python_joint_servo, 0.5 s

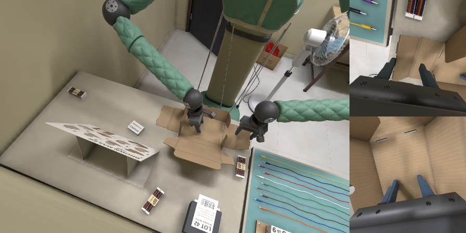R joints 63 35 -102 105 68 -54 -25, 605 -7 817, -5 32 -95, 99 16 0, 50. L joints 36 51 -68 118 52 -82 72, 563 207 848, 1 -5 -100, 16 -99 5, 63. Torso joints 865. Base. Camera 1101 50 1641, -50 -20 -84, -45 89 5
right.servo_j([1.099, 0.611, -1.778, 1.839, 1.185, -0.937, -0.442])
right.gripper.move(0.050)
left.servo_j([0.630, 0.888, -1.195, 2.056, 0.905, -1.436, 1.249])
left.gripper.move(0.063)
torso.move(0.865)
base.move(0.000, 0.000, 0.000)

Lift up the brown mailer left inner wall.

right.servo_j([1.091, 0.611, -1.780, 1.829, 1.186, -0.927, -0.453])
left.servo_j([0.664, 0.842, -1.197, 2.070, 0.906, -1.523, 1.286])
left.gripper.move(0.018)
torso.move(0.864)
